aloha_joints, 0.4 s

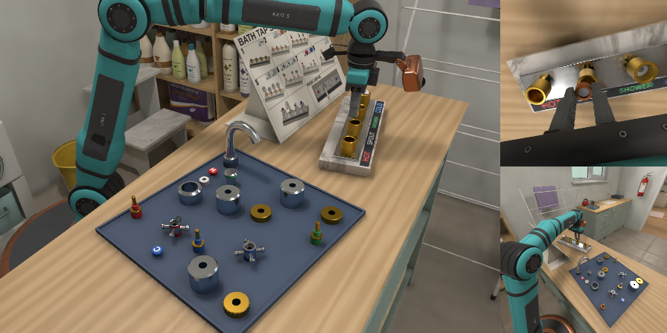R joints 4 15 82 0 84 14, 808 -55 109, -1 0 -100, 32 95 0, 22. Base. Camera 567 -1077 652, -2 82 -58, 100 2 -1
[0.074, 0.259, 1.423, -0.002, 1.462, 0.248, 0.20, 0.000, 0.000, 0.000]

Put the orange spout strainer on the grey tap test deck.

[0.067, 0.267, 1.423, 0.003, 1.450, 0.255, 0.00, 0.000, 0.000, 0.000]
